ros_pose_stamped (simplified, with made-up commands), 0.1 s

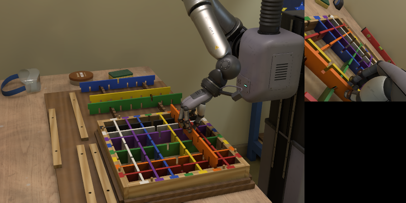R 350 127 95, 6 1 -100, 100 -6 6, 1, tips 12 33 104, 20 45 106, 5 46 105, -8 30 52. Base. Camera 753 1100 636, -26 -88 -40, -96 28 0
pose: {position: {x: 0.3496, y: 0.1273, z: 0.0946}, orientation: {x: 0.727, y: 0.686, z: 0.025, w: 0.014}}
gripper: {position: 0.0006}
thumb: {thumb_x: 0.0120, thumb_y: 0.0325, thumb_z: 0.1041}
index: {index_x: 0.0201, index_y: 0.0451, index_z: 0.1057}
middle: {middle_x: 0.0052, middle_y: 0.0463, middle_z: 0.1047}
ring: {ring_x: -0.0079, ring_y: 0.0302, ring_z: 0.0523}
base: {forward: 0.0000, left: 0.0000, turn_left: 0.000}

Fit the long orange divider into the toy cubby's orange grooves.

pose: {position: {x: 0.3495, y: 0.1272, z: 0.0908}, orientation: {x: 0.730, y: 0.683, z: 0.025, w: 0.014}}
gripper: {position: 0.0000}
thumb: {thumb_x: 0.0147, thumb_y: 0.0525, thumb_z: 0.0955}
index: {index_x: 0.0173, index_y: 0.0345, index_z: 0.1009}
middle: {middle_x: 0.0043, middle_y: 0.0384, middle_z: 0.1002}
ring: {ring_x: -0.0080, ring_y: 0.0303, ring_z: 0.0518}
base: {forward: 0.0000, left: 0.0001, turn_left: 0.000}
